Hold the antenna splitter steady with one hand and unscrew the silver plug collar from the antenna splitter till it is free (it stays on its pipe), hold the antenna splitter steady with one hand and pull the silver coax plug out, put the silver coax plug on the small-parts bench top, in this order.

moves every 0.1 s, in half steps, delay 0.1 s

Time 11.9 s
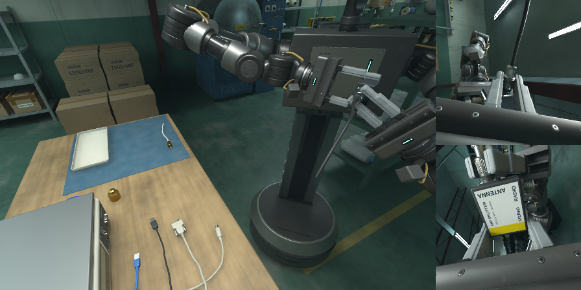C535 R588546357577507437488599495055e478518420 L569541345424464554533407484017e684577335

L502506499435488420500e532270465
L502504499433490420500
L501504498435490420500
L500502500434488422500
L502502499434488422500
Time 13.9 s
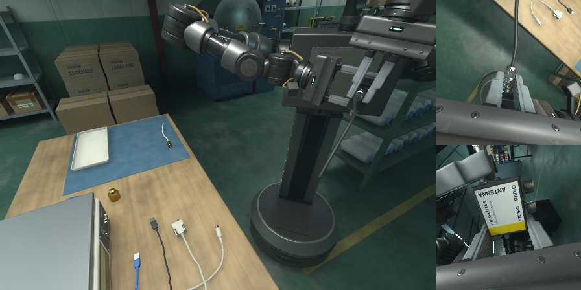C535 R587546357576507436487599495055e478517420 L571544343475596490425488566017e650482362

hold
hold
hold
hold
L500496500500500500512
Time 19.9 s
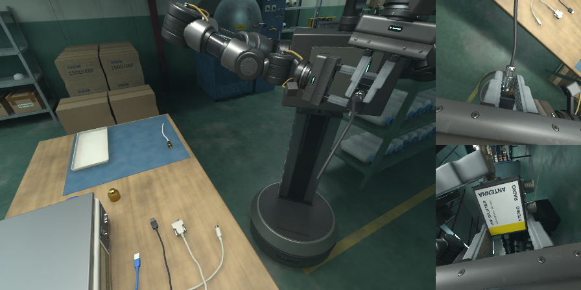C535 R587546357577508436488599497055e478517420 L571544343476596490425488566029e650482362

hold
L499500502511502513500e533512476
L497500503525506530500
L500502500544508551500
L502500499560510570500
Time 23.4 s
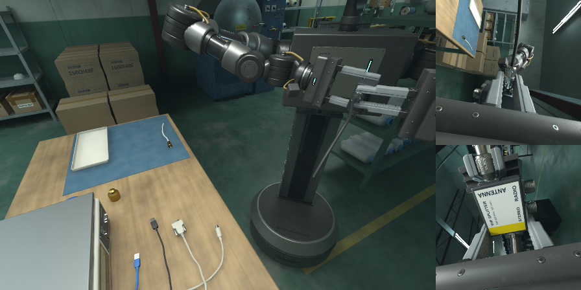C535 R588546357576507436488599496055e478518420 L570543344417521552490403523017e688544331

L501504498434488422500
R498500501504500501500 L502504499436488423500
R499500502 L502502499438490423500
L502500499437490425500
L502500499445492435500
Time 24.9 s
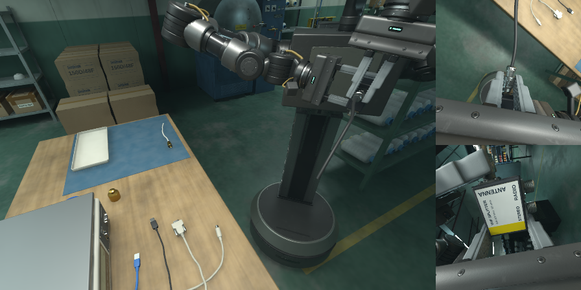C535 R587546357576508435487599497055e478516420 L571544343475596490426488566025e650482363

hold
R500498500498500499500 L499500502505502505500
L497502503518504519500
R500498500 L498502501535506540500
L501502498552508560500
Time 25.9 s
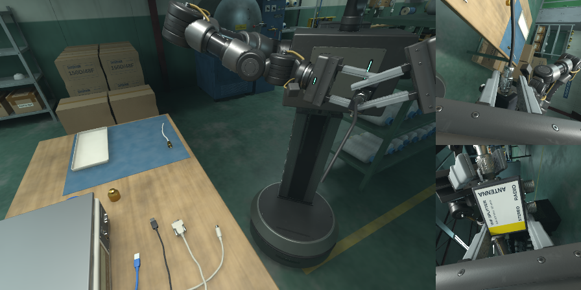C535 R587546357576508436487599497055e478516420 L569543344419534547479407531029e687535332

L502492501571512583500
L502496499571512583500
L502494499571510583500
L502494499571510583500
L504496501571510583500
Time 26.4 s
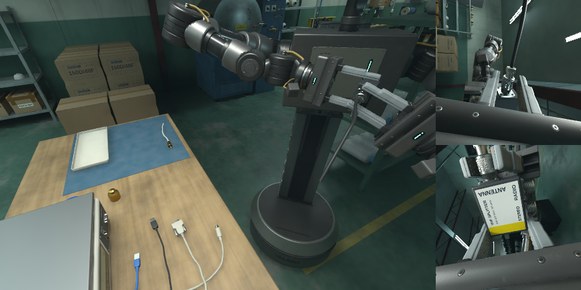C535 R588546357576508436488599497055e478517420 L570541344432446549546416471029e678592341

L504498499569510581500
L505498497565510575500
L505498497556508567500
L504500499544506551500
L502500501530504535471
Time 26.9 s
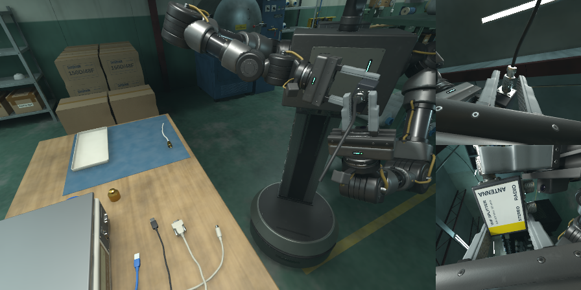C535 R587546357576507436488599497055e478517420 L571541343481402511575479438029e644621373

L502500499
L502500499
R502500499
hold
hold
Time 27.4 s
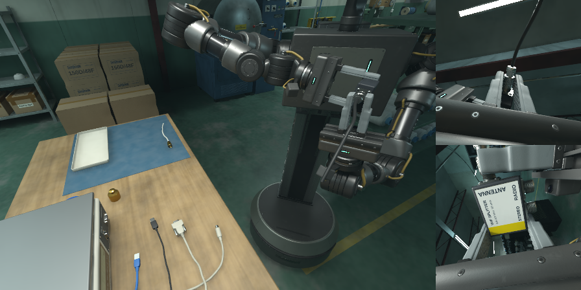C535 R587546357576507435488599497055e478517420 L571541343489401505576488436017e639622378

L499498504497500495500
L499498504484498481500
L499498504467496462500
L499500502449492443500
L499502502438490429500
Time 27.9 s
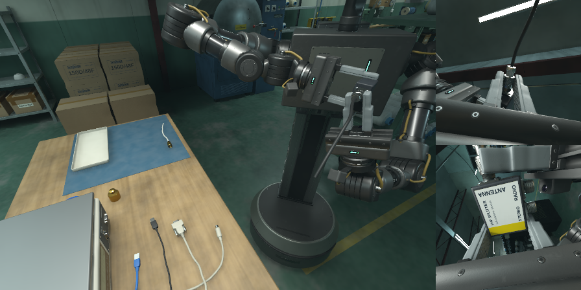C535 R587546357576507436488599496055e478517420 L570541343471406519573466441017e648620370

L497502503434490422500
L497502505434490422500e636322379
L497504505432490422500
L497504503432490422500
L499506502434490422500
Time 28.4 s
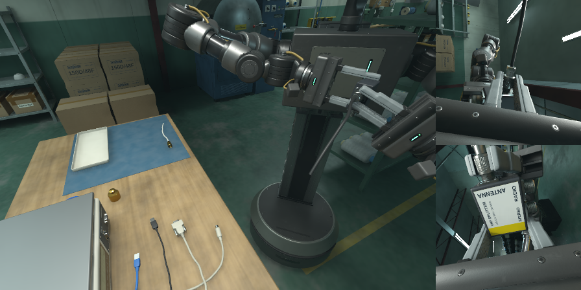C535 R588546357577507436488599496055e478518420 L569542344420477555524403493017e686572334

L500506500434488422500
L500506500434488422500
L502504501434488422500
L502504501434490422500
L502504499437490421500e398292578
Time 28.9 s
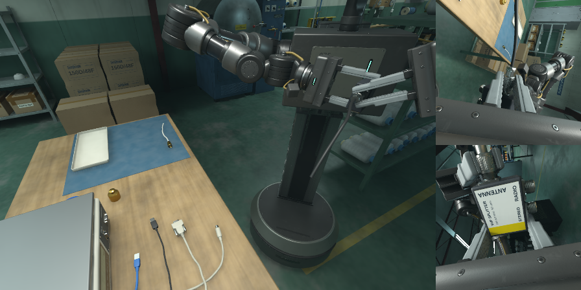C535 R588546357576507435488599496055e478518420 L570544344428560535459422548017e681517336

L503504497436490423500
L502502499441490428500
L504500499450490441500
L502500501463494459500
L502500499481498478500
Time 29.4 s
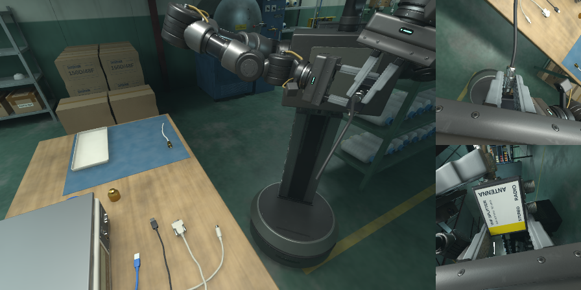C535 R587546358576507435488599496055e478517420 L570544343472596492426484566017e652483361

hold
hold
hold
hold
L498498506500500500512
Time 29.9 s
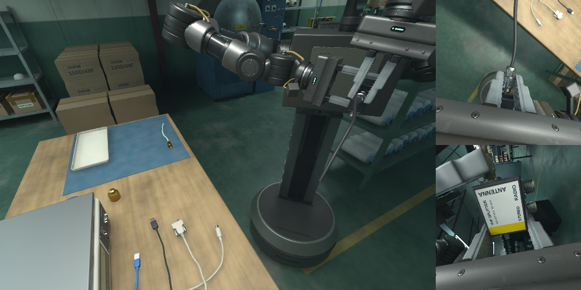C535 R588546357576507435487599497055e478517420 L571544342475596489426488566017e650481363

hold
hold
L500500500
hold
L498502501511502511500
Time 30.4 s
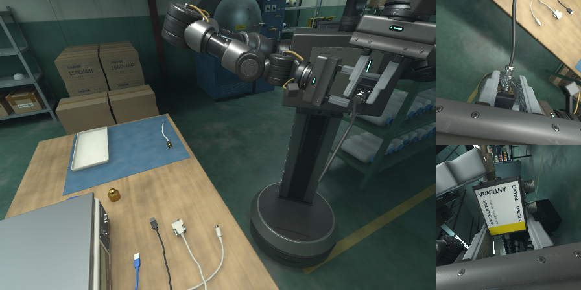C535 R587546357576507436488599497055e478517420 L571544343475596489426488566029e650481363

L497500503527504530500
L500502500544508551500
L502500499560510570500
L502498499567510580500
L500494500571510583500e624706409
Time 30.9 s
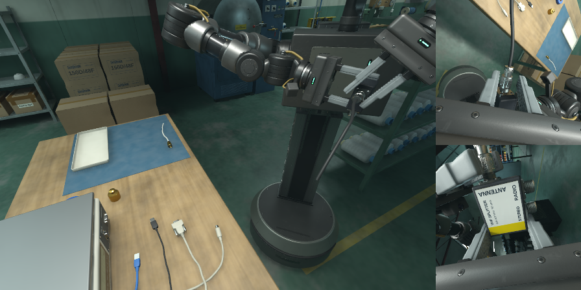C535 R588546357576508436488599497055e478517420 L570544344436572527448434554029e676507340

L497492503571510583500
L497490503571512583500
L499492502571512583500
L502492499571510583500
L504494499571510583500
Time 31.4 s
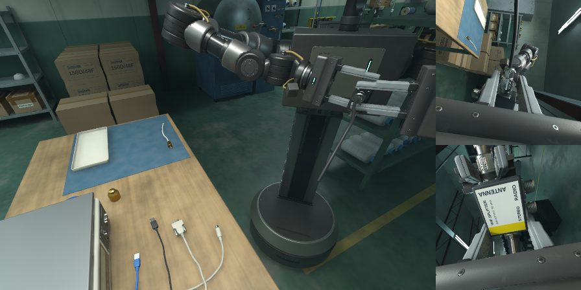C535 R588546357576508436488599497055e478517420 L569542344417489555514401501029e688564332

L504494499571510583500
L502494499571510583500
L502496499571510583500
L505498497567510580500
L505500497563508573500
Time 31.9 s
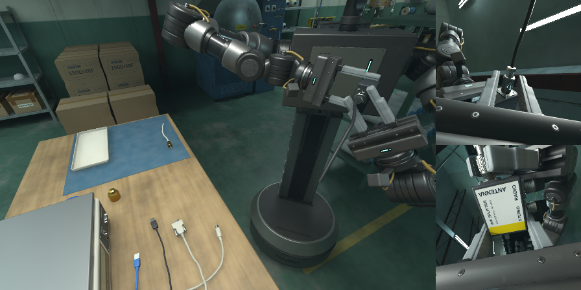C535 R587546357576507436488599497055e478517420 L570541343458414530568448448029e661613357

L505500497550506559500
L504502499536506543471
L502500499520504524500
L502500499509502511500
hold
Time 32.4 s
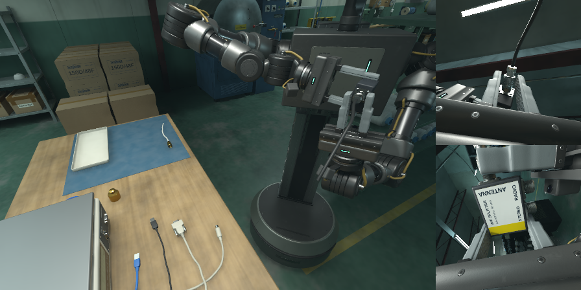C535 R587546357576507436488599497055e478517420 L571541343488401505576488436017e639622378

hold
L499498502491498489500
L497498503477496471500
L498500501457494451500
L499502502445492435500
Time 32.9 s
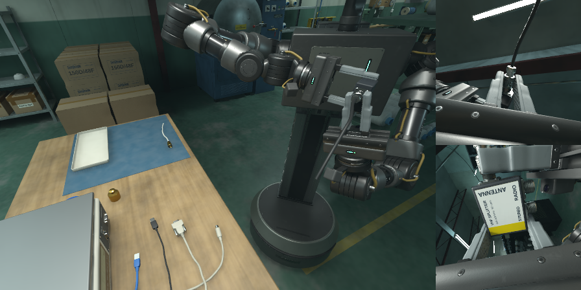C535 R587546357576507436488599496055e478517420 L570541343471406520573465441017e651618366

L499502502435490425500
L497502505434488422500
L495502505432488422500e627308391
L495504505432490422500
L498506501434490422500
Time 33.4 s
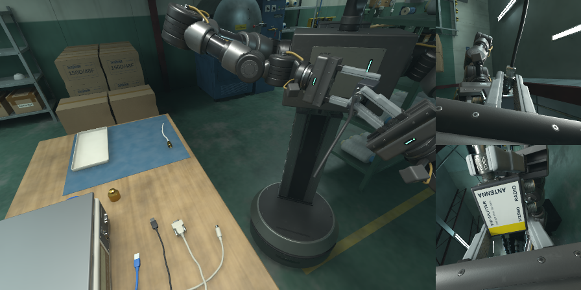C535 R588546357577507436488599496055e478518420 L569542344422468554530405487017e685577335

L500506500434490422500
L500506500434488422500
L502504501434488422500
L502504501434488422500
L502504499434490422500e412284565
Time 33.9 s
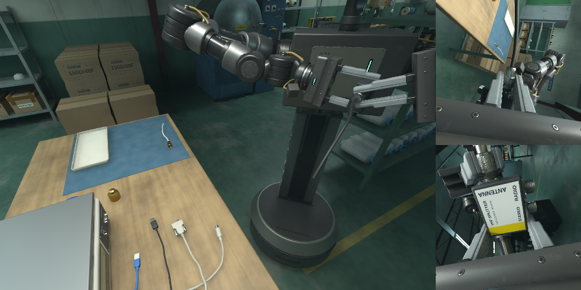C535 R588546357576506435488599496055e478518420 L570543343425553539464417543017e683521334

R498500501504500501500 L502504499436490423500
L502502499437490425500
L502500499445492435500
L502500501456494449500
L502500501473496468500
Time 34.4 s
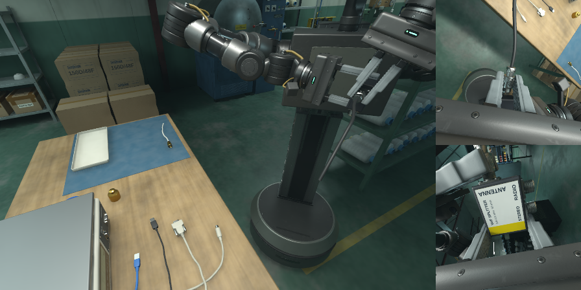C535 R587546357576507435488599497055e478516420 L571544343470595494427481566017e654483360

hold
hold
hold
L499498502
hold
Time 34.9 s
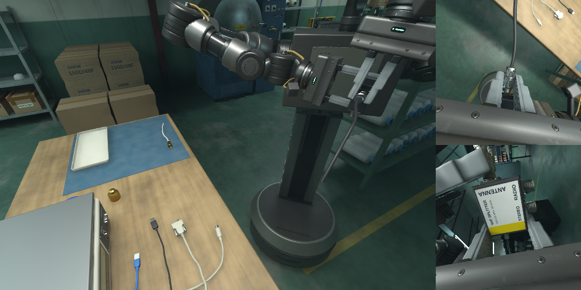C535 R588546357576508435487599497055e478516420 L571544342475596490425488566017e650481363

hold
L499498504500502500512
hold
hold
hold
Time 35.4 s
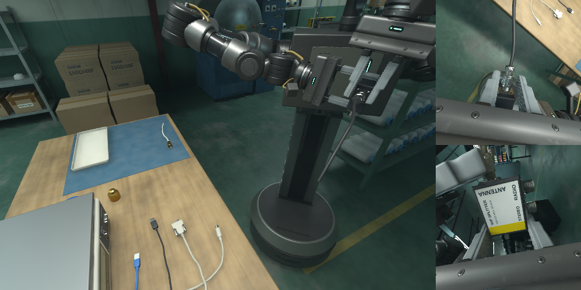C535 R587546357576508436488599498055e478516420 L571544343475596490426488566029e650481363

R502498501498500499500 L500500500501500502500
R502498501 L498502501513502514500
L498502501527504532500
L500502500546506554500
L502500499560510570500
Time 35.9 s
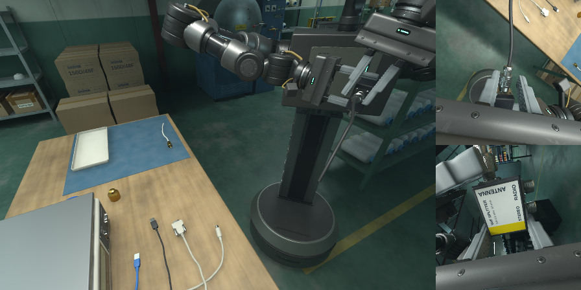C535 R587546357576507435488599497055e478517420 L569544344456590507433462564029e663490351

L502498499568512578500
L499494502569510581500e621704415
L497492503571510583500
L498492506571512583500
L499494502571512583500
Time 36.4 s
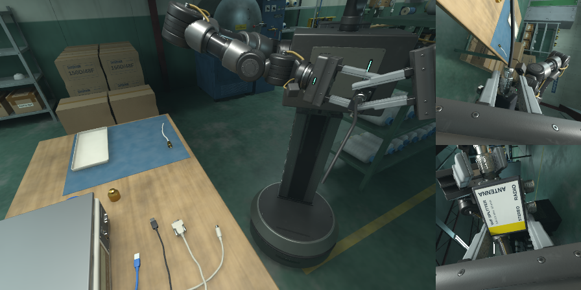C535 R588546357576508435488599497055e478517420 L569543344417524550487404525029e688541331

R500498500498498501500 L502494501571512583500
L503494497571510583500
R498498501498500499500 L502494499571510583500
L502496499571510583500
L504496499571510583500
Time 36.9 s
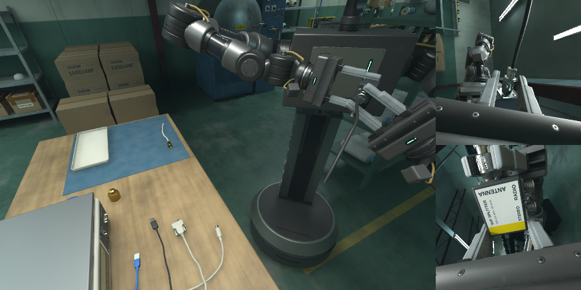C535 R588546357576507436488599497055e478517420 L570541344437437545552422465029e675597344

L504498499568510578500
L505500497561510573500
L504500499549506557500
L504500499537504541471
L504500499520502524500
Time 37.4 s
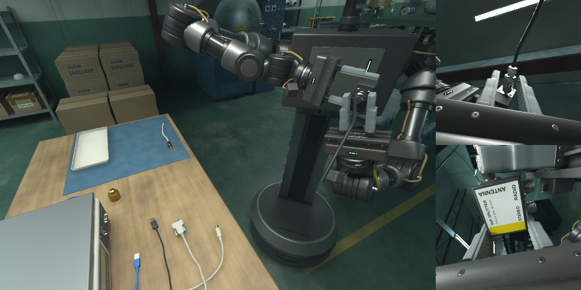C535 R587546357576507436488599496055e478517420 L571541343484402508576483437029e642621375

L502500499508502510500
hold
hold
hold
hold
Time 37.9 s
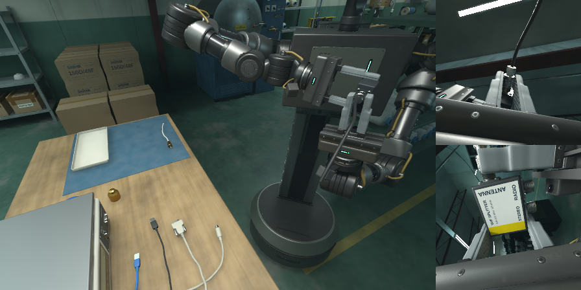C535 R587546357576507436488599496055e478517420 L571541342489401504576489436017e639622378

L499498504489498487500
L497498503473496470500
L498500501456494449500
L499502502444492433500
L499502504435490425500
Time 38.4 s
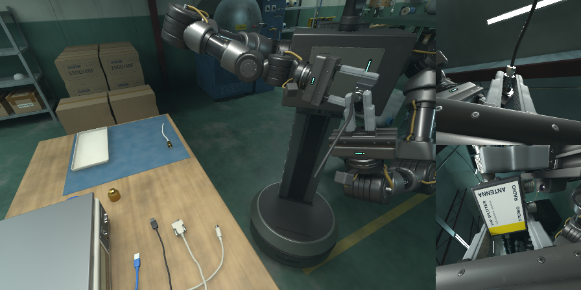C535 R587546357577507436488599496055e478517420 L570541343458414529568449447017e660613357

L497502505432490422500e650330369
R497498503502502501500 L495504505432490422500
L497504503434490422500
L498506501434488422500
R499500502 L500506500434488422500
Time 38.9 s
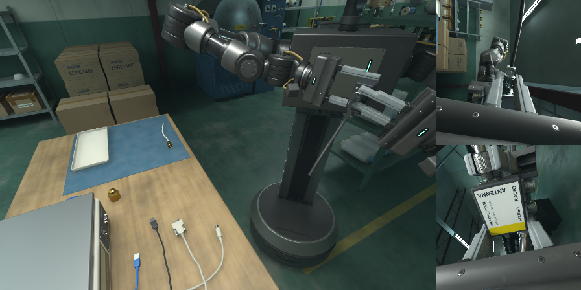C535 R587546357577507436488599496055e478517420 L569542344418487555516401500017e688564332

L500506500434490422500
L500504500434490422500
L500504500436490423500
L502504499434488422500e409286569
L502504499436488423500
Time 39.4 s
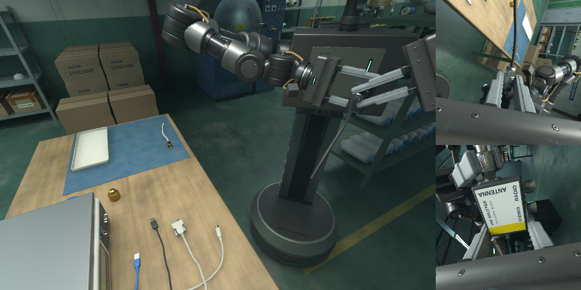C535 R587546357576507435488599496055e478517420 L570544343433568530452430552017e678509339

L504502499437490425500
L502500501447492436500
L502500501457494451500
L500502500476496473500
L502502499491500489500
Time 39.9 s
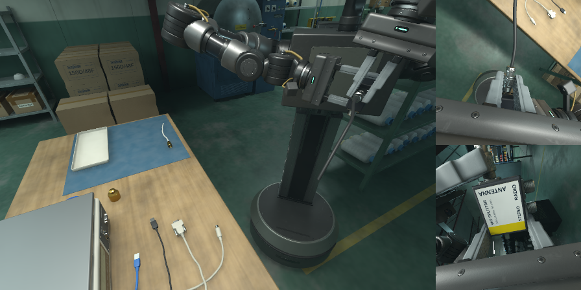C535 R587546358576507435488599496055e478517420 L570544343475596490426487566017e651481363

hold
hold
hold
hold
hold
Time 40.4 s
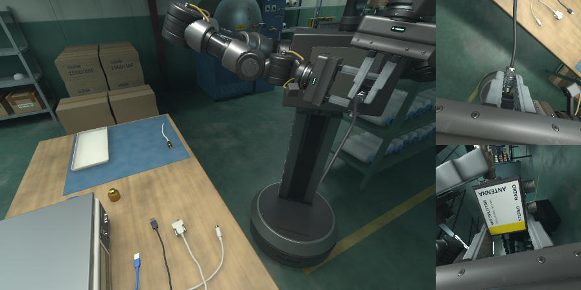C535 R587546357576508435487599497055e478517420 L571544342475596489426488566017e650481363

L499500502500500500512
hold
hold
hold
L499500502503502503500
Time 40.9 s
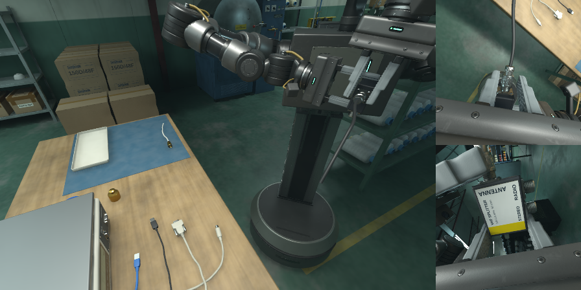C535 R587546357576508436488599497055e478517420 L571544342475596489426488566029e650481363

L498500501516504517500
L498500501532504536500
L500502500549506557500
L502500499561510573500
L502496499569510581500e641686391
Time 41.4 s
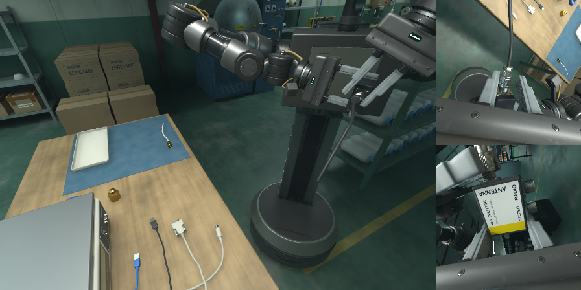C535 R587546357576508436487599497055e478517420 L569544344444580520441444559029e671500344

L500494500571510583500
L497492503571512583500
L499492504571512583500
L499492502569510583500
L502494501571510583500
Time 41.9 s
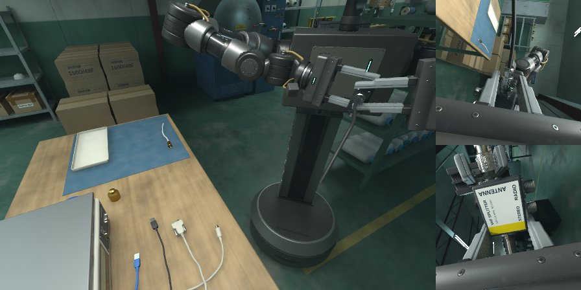C535 R587546357576508436487599497055e478517420 L569542344416502555504401510029e689555331

L502494499571510583500
R499498502498500499500 L502496499573512584500
L502496499571510583500
L504498499571510583500
L505498497566510578500
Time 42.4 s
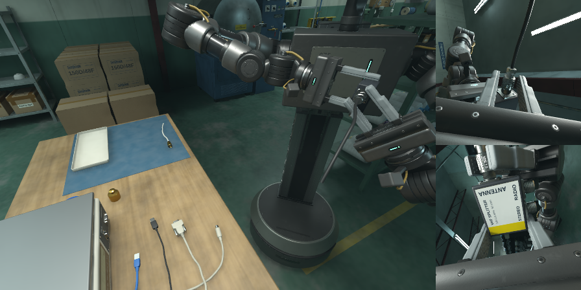C535 R587546357576507436488599497055e478517420 L570541343450421536563439453029e666608352

L505500497558508570500
L504500499546506554500
L502500501531504537471
L502500499518504519500
hold
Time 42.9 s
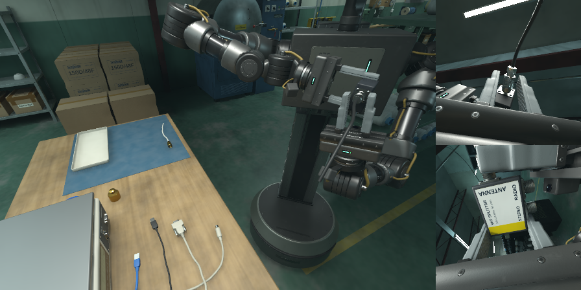C535 R587546357576507436488599497055e478517420 L571541343488401505576488436019e639621378

hold
L501498502498500499500
L499498504486498484500
L497498503470496465500
L498500501453492446500
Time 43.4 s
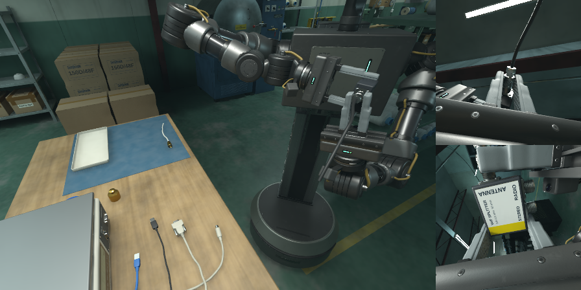C535 R587546357577507436488599496055e478517420 L570540343477404514574473439017e647620370

L499502502442490432500
L499502504435490425500e661358355
L497504505434490422500
R497498503502502501500 L495504505433490420500
L497506503434490422500
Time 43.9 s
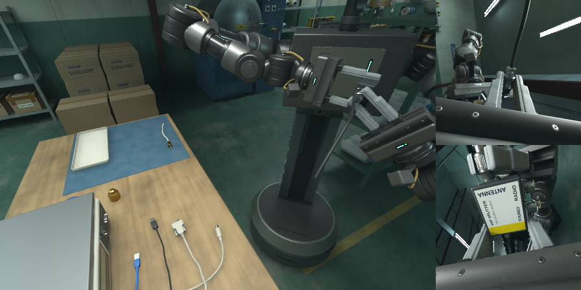C535 R588546357577507436488599496055e478517420 L569541344427456552539410478017e682584337

L499506502434488422500
L500506500434488422500
L500506500434490422500
R498498501502502501500 L501506498432490422500
L502506499434490422500
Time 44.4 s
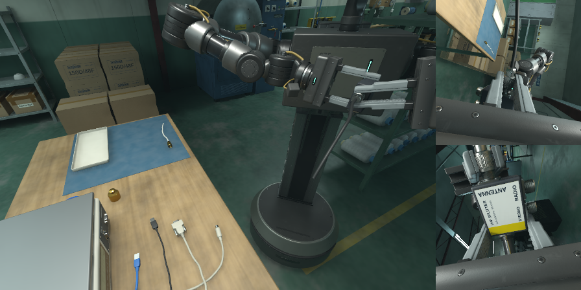C535 R588546357576507435488599496055e478517420 L569543343421542545473411536017e686528333

L502504499434488422500
L502504499436488423500e380310598
L502502499439490427500
L502500499448492438500
L502500501463494455500
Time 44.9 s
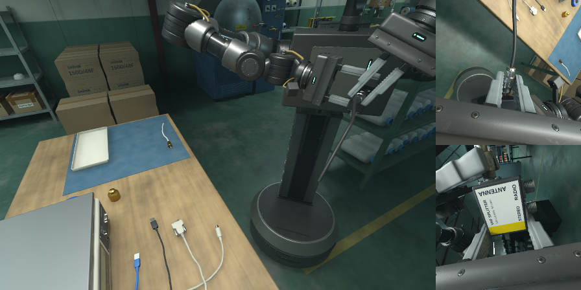C535 R587546357576507435488599497055e478516420 L570544342465594499429474565017e657485357

L502500499480498476500
L502500499492500492500
hold
hold
hold
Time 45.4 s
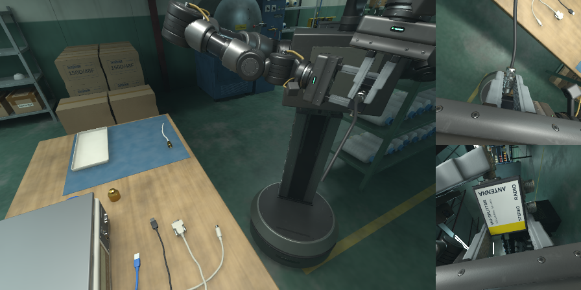C535 R588546357576508435487599497055e478516420 L571544342476596489425489565017e650481364

L497498505500502500512
hold
hold
hold
L500500500501500502500
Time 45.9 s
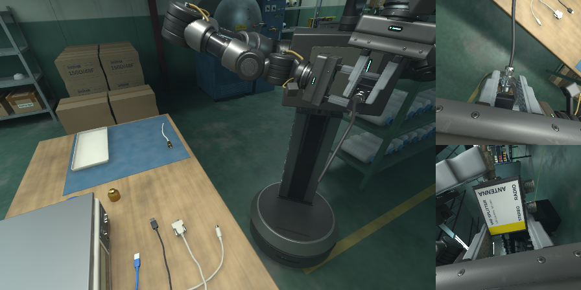C535 R587546357576508435487599497055e478516420 L571544342476596489426489566029e650481364

L498502501511502513500
L498502501525504530500
L500502500544508551500
L502500501560510568500
L502498501568510578500
